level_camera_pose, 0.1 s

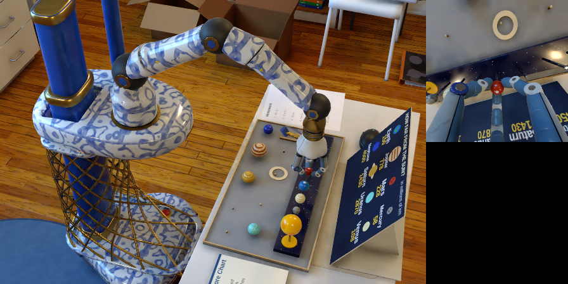R 252 1270 1198, 0 100 1, 91 0 42, 18, tips 0 -17 146, 15 9 146, -14 8 146. Camera 1378, -2 69 72, 100 3 0
R563818549500600501591500542018t500500500i500500500m500500500

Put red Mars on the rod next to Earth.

R563819549500600501591500542003t500515493i481490489m518489489
